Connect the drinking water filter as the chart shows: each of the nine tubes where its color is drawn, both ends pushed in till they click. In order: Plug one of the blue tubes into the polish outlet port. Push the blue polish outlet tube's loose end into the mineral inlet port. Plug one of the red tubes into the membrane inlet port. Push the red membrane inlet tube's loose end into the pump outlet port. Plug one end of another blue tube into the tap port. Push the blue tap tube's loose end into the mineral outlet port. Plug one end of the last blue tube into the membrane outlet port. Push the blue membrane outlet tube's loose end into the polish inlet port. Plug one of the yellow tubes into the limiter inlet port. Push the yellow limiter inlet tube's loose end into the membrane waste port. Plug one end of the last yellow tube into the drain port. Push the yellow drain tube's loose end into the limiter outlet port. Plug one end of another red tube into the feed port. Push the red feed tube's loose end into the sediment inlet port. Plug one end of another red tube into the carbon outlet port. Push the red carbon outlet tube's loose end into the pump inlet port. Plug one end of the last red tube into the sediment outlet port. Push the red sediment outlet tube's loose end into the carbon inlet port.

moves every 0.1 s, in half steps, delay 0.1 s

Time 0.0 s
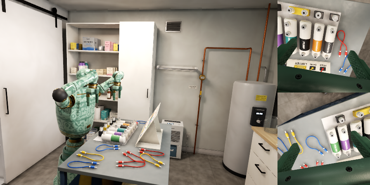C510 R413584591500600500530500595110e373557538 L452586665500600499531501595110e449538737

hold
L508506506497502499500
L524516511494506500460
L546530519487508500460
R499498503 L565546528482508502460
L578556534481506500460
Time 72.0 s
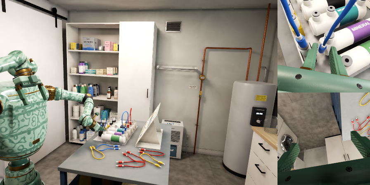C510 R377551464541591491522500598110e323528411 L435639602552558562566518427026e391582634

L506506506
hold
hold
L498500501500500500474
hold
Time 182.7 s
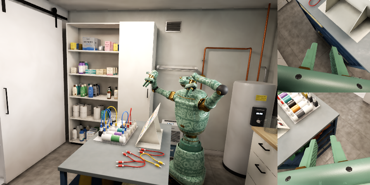C510 R523569770443567453431492572028e560586840 L610569646455574451458531585029e676548617

B504546414
B504545418
B503544418
B503542422
B503542424
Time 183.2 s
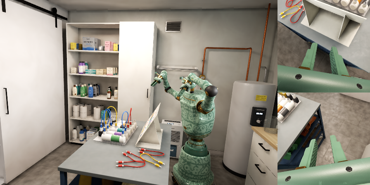C510 R549569791430567475459492591028e613586844 L590569644441574469489531594029e640548594

B502539428
B502536433
B502534437
B502531443
B501528448
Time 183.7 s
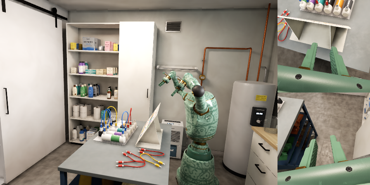C510 R570569799427567491481492598028e641586838 L578569647435574483511531594029e617548588

B501525454
B501522459
B501519466
B500516472
B500511479
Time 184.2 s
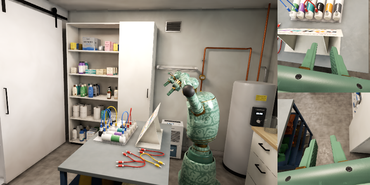C510 R585569802426567502496492600028e662586829 L569569651433574493525531592029e598548586

B500507486
B500504492
hold
hold
hold
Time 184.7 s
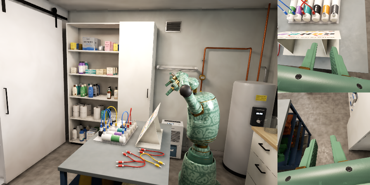C510 R589569803426567505499492600028e668586826 L567569652433574495528531591029e592548586

hold
B499503501
B495512502
B491523504
B487532506
B485539508
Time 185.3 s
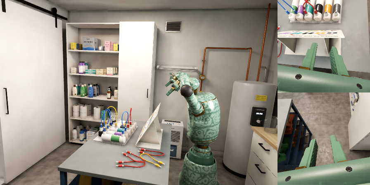C510 R589569798426567504499492600028e668586821 L568569647433574495528531591029e594548580

B484542508
B484541508
B485537507
B489528505
B493518503
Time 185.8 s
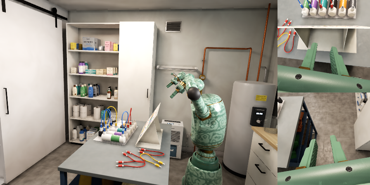C510 R589568772426567502496492600028e667586799 L573569621433574493525531592029e600548556

hold
hold
hold
hold
hold
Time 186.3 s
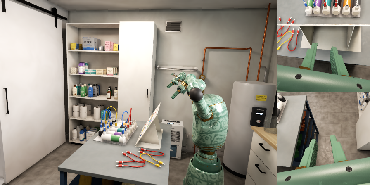C510 R589569768426567502495492600028e667586794 L573569616433574493525531592029e601548551

hold
hold
L497512482501498496500
L489526459503498491500
L479540433507496483500
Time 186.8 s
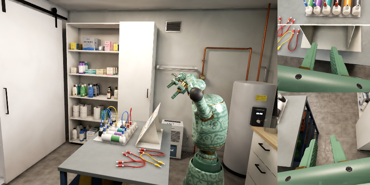C510 R589569768426567502495492600028e667586794 L573570615434575492525531592029e601549550

L476550415510494478500
L475554405509494476500
L473552401509496476500e530594436
L474550403507498477500
L474550403505500477500
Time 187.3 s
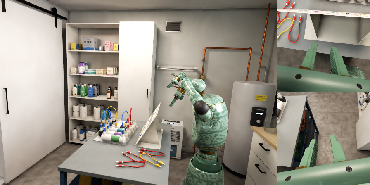C510 R589569768426567502495492600028e668586794 L566584591452588498526517595029e608574530

L473548401505502477500
L473546401505502477500
L473548400504502478500
L473548400501504477500
L471550402499508475500
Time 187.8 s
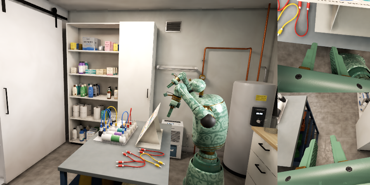C510 R589569768426567502495492600028e668586794 L559596568469595503530507595029e616587525

L471552402499510475500
L472552404496510474500
L470554405492512473500
L469558409489516472500
L468562411487518471500
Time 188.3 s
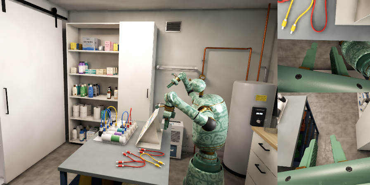C510 R589569768426567502495492600028e668586794 L550612540496600503541499591029e614590525

L469564420482520470500
L470564432480520471500
L473564446478520471500
L476562455477518474500
L477560467477518474500
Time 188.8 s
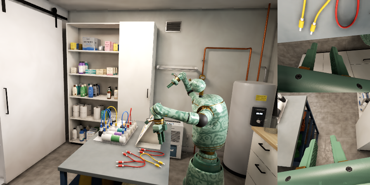C510 R589569768426567502495492600028e668586794 L542629522523596486556498583029e600586532

L480556477477518474500
L486542488478514477500
L492528494484510484500
L496514499491506490500
hold
